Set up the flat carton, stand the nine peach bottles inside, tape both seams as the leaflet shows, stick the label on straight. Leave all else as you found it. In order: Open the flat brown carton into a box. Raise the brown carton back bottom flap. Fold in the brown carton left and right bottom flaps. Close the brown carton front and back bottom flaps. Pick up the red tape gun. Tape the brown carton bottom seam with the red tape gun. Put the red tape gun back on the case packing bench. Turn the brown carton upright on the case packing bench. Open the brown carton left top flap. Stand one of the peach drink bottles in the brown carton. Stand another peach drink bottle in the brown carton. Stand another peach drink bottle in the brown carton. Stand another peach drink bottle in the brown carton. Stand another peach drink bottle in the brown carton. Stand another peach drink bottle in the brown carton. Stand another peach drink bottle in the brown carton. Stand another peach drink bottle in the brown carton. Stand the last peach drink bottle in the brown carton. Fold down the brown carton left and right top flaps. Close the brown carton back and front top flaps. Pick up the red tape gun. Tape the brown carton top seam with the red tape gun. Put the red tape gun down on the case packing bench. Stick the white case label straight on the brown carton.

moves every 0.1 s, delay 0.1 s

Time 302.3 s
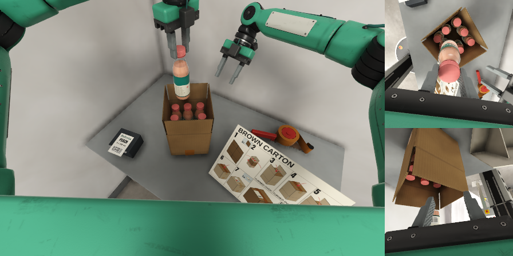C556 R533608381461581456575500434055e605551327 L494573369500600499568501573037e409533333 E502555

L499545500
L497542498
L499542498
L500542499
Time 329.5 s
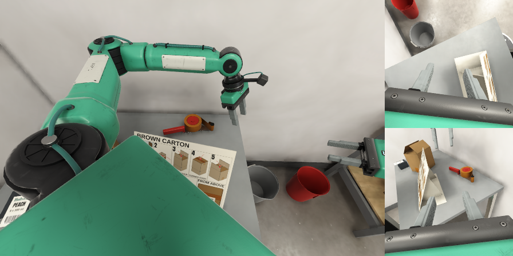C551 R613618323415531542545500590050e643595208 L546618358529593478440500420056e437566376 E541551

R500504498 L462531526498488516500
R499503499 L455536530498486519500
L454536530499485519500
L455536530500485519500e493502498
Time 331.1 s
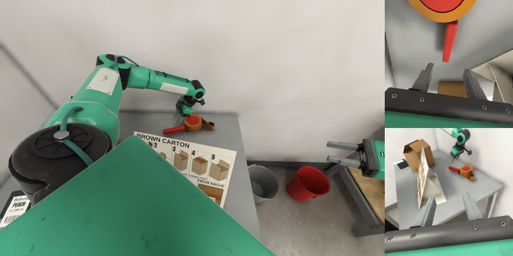C551 R613620323415531542545500589050e643596207 L477673405448585486525499403056e435578374 E541551

L501498499
hold
hold
R500499498 L501499499
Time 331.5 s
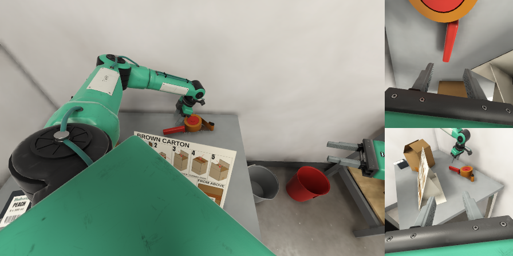C551 R613620323415531542545500589050e643596208 L477673406448585487525500403056e435578374 E541551

L502498499
R500498498 L501498499
hold
hold
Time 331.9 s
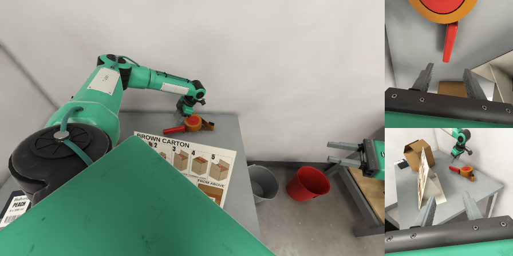C551 R613620323415531542545500590050e643596208 L478672406449585487525500403056e435578374 E541551

hold
L499511500e509504501
L498524502e515509501
L498528503500499500500e515515499
L498528502e514517498
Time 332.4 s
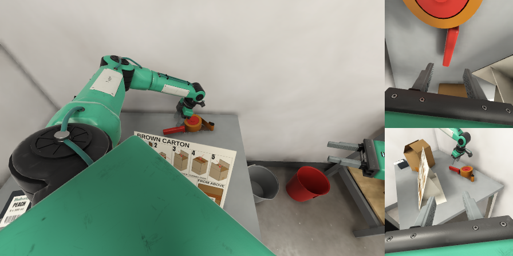C551 R613619323415531542545500589050e643596208 L478676406448585487525500403056e438580374 E541551

L498533500e516520497
L499537499e519523496
L500531499e518520496
L500522499
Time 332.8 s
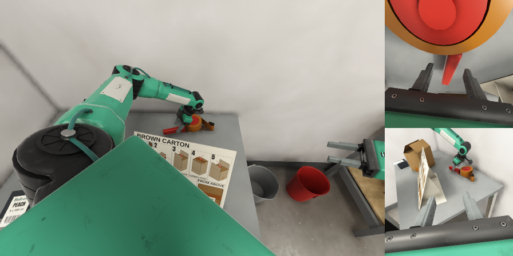C551 R613620323415531542545500590050e643596208 L477693407448585486526500403056e444589373 E541551

L500510499
L500502498
hold
hold
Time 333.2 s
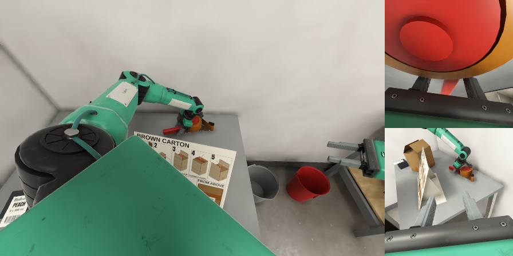C551 R613620323415531542545500590050e643596207 L477699407448585486525500403056e447592372 E541551

hold
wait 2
L499498499
hold
L499499499
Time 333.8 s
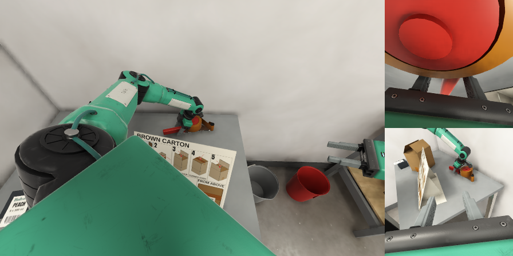C551 R613620323415531542545500590050e643596208 L477699407449585487525500403056e447592372 E541551

hold
hold
L500499499500500499460
L500499499500500499460
L500498499500500500460
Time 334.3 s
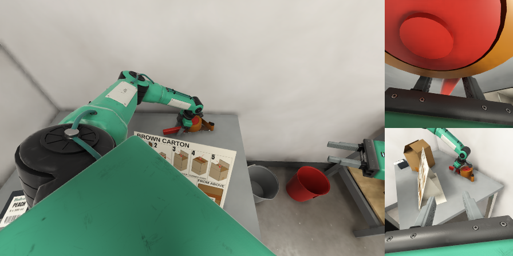C551 R613620323415531542545500590050e643596208 L476699407449585487525500403042e447592372 E541551

L500498499500500500469
hold
hold
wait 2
R486509506 L499493499
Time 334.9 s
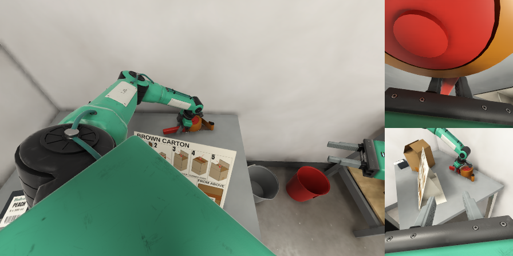C551 R613620323415531542545500590050e643596208 L477699407449585487525500403022e447592372 E541551

R474517512500501500500 L499485499
R479512509 L501471500
L503459497
L520457487498496498500
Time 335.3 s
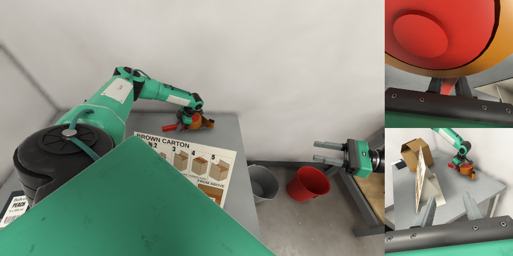C551 R606625326415531543545500589050e641599210 L476693407448585486525499403022e444589372 E541551

L537462477495493497500e510488505
L546465473494492497500e518492505
L547466472493492496500e518493504
L547466471493492496500
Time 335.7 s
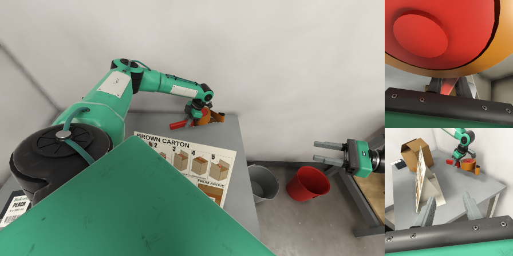C551 R606625327415531543545500589050e641600210 L492675398453585475535492407022e444582375 E541551

L546464471494492496500
R499499498 L546464471494492496500
L545465472493492496500e524496503
L546466472493493497500e526495502
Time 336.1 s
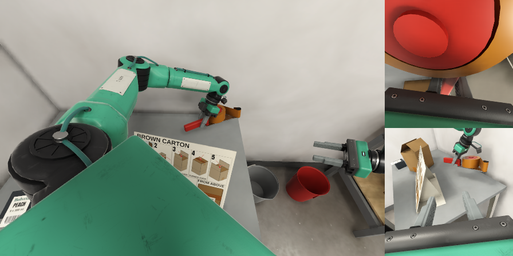C551 R606625327415531543545500589050e641600210 L512661385461584461545480413022e451580376 E541551

L546465472493492497500e525497501
L545465472493492496500e524498500
L545464473493492496500e525498499
L545465473493493497500e528496498
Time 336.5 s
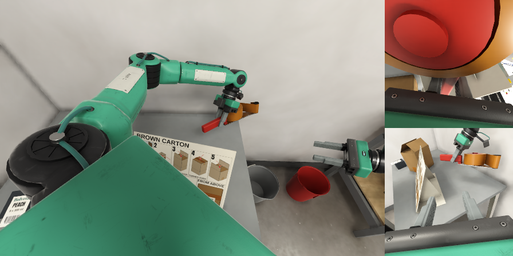C551 R606625327415531543545500589050e640599210 L530648375468580449553470420022e461578376 E541551

L545465472493493497500e531495498
L545465472494492497500
L545465473494492497500
L545465473493493497500
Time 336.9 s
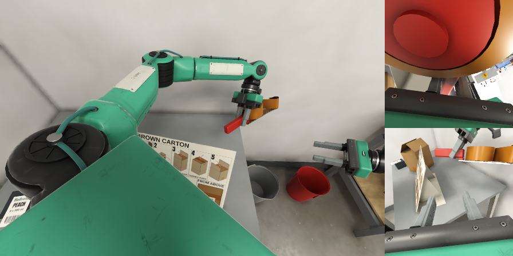C551 R606625327415531543545500589050e640599210 L550633363477575438560460431022e473576375 E541551

L544465473493493497500e532496493
L544465473493492497500e532493493
L541467475494493497500
L525479485496496498500
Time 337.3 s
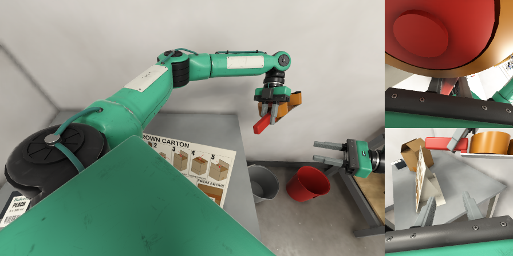C551 R606625326415531543545500589050e640599210 L570618351487567427566451443022e486574373 E541551

L507492495
L498499500
hold
L498498500502500499500
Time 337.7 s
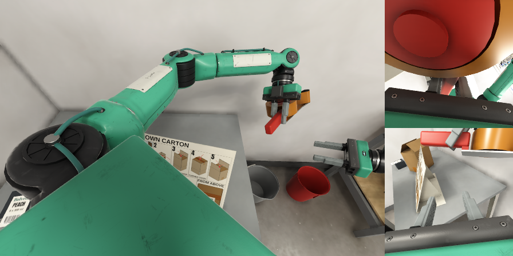C551 R606624326415531543545500589050e640599210 L577613347491564424567448448022e490574371 E541551

hold
B499501504
B497505515
B494510531
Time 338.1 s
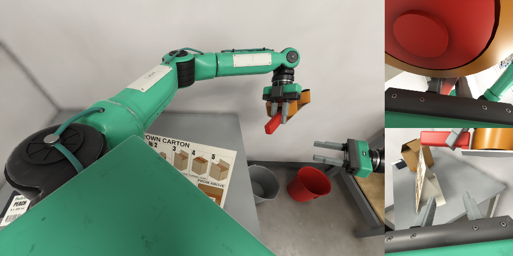C551 R606625327415531543545500589050e640599209 L577613348490565425567448447022e491574372 E541551

B491514546
B489516558
B488518564
B487519566
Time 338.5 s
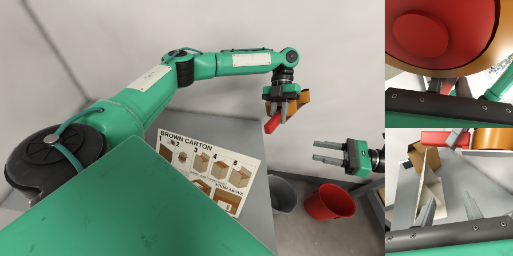C551 R605624326415531543545500589050e641599206 L577613348491565424567448447022e495574371 E541551

B488519563
B490516555
L500499499 B492513543
B494508529
